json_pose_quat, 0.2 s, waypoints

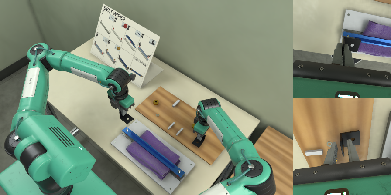R 654 -115 38, 0 0 -100, -100 -8 0, 24. L 458 182 150, 0 0 -100, 0 -100 0, 4. Base. Camera 20 -370 1131, 45 42 -79, 67 -74 -1
{"right": {"position": [0.654, -0.115, 0.038], "rotation": [0.001, 0.735, -0.678, 0.000], "gripper": 0.024}, "left": {"position": [0.458, 0.182, 0.150], "rotation": [0.000, -1.000, -0.002, -0.002], "gripper": 0.004}, "base": [0.000, 0.000, 0.000]}

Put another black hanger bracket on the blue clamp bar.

{"left": {"position": [0.451, 0.186, 0.145], "rotation": [0.000, -1.000, 0.001, -0.002], "gripper": 0.000}}
